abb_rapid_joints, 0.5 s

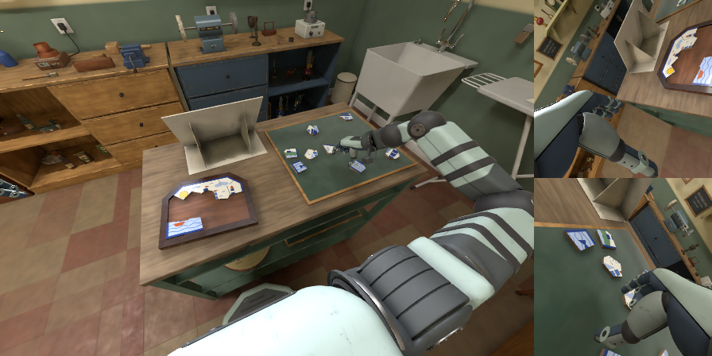R joints 161 94 31 100 63 -3 -96, 452 -462 74, 3 1 -100, 97 26 3, 42, tips 13 2 104, 12 77 105, 5 36 62, -8 34 55. L joints 169 71 47 100 80 -29 -88, 424 376 275, 1 0 -100, -87 50 -1, 81, tips 13 10 103, 18 -89 104, 3 -90 105, -11 -90 102. Torso joints 679. Base. Head -21 53. Camera 121 -28 566, 56 -22 -80, -37 -93 0
T_ROB_R: MoveAbsJ [160.8,93.8,30.8,99.6,63.3,-2.8,-96.4], vmax, fine, tool0;
T_ROB_R: g_MoveTo 42.2;
T_ROB_R: Set_thumb [12.6,1.7,104.4];
T_ROB_R: Set_index [12.4,76.6,105.5];
T_ROB_R: Set_middle [5.3,36.5,62.3];
T_ROB_R: Set_ring [-8.2,33.7,55.1];
T_ROB_L: MoveAbsJ [168.8,71.2,46.8,99.5,80.1,-29.0,-88.4], vmax, fine, tool0;
T_ROB_L: g_MoveTo 80.6;
T_ROB_L: Set_thumb [12.6,10.3,103.3];
T_ROB_L: Set_index [17.7,-89.0,104.3];
T_ROB_L: Set_middle [3.4,-89.5,105.3];
T_ROB_L: Set_ring [-10.6,-90.1,102.1];
Set_torso [679.4];
Set_base [0.0,0.0,0.0];
Set_head [-21.5,52.7];

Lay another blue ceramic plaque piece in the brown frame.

T_ROB_R: MoveAbsJ [150.5,92.8,36.9,78.1,65.1,-17.1,-121.3], vmax, fine, tool0;
T_ROB_R: g_MoveTo 42.1;
T_ROB_R: Set_thumb [12.6,2.4,104.4];
T_ROB_R: Set_index [12.4,76.7,105.5];
T_ROB_R: Set_middle [5.3,37.1,61.7];
T_ROB_R: Set_ring [-8.2,33.6,55.1];
T_ROB_L: MoveAbsJ [168.8,71.2,46.8,99.6,80.2,-29.0,-88.4], vmax, fine, tool0;
Set_base [0.1,0.2,0.0];
